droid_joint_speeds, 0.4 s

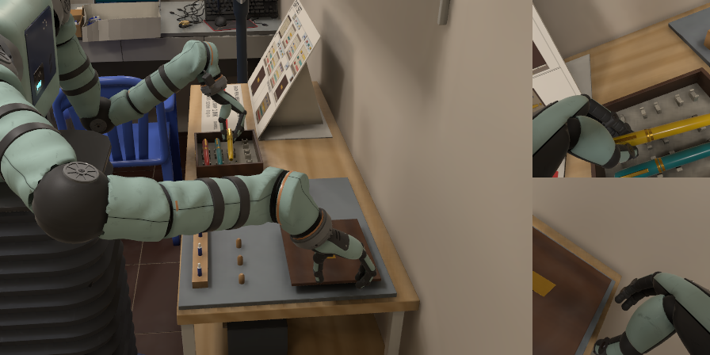R joints 51 65 -58 86 69 -52 67, 579 -330 54, 0 17 -99, 99 -14 -2, 49, tips 13 8 105, 20 70 105, 5 71 106. L joints 13 13 7 116 65 -123 74, 428 245 39, -18 -39 -90, -92 -26 30, 2, tips 12 -29 105, 20 -44 106, 5 -42 104. Torso joints 284. Base. Camera 391 -1082 661, 8 87 -48, 100 -9 0

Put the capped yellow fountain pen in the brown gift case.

[0.00, 0.00, 0.00, -0.01, 0.00, 0.00, 0.00, 0.39, 0.000, 0.000, 0.000, 0.000, 0.000, 0.000, 0.000, 0.000, 0.000, -0.21, -0.03, -0.02, 0.13, -0.35, 0.59, -0.34, 1.00, 0.000, 0.000, 0.000, 0.000, 0.000, 0.000, 0.000, 0.000, 0.000, 0.000, 0.000, 0.000, 0.000]
